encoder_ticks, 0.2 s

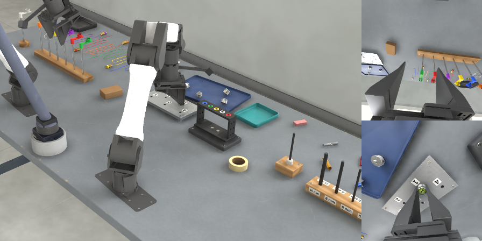R joints 35 42 67 71 90 -113, 459 -65 32, -1 -1 -100, -52 -85 1, 19. L joints -8 -30 110 81 87 -7, 215 317 189, 32 -1 -95, 1 100 -1, 75. Camera -579 -1245 885, 57 65 -51, 76 -65 3
2452,2525,2815,2859,3071,762,19,1961,1708,3300,2973,3038,1963,75

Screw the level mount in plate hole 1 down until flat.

2453,2578,2723,2907,3063,975,18,1961,1708,3300,2973,3038,1963,75
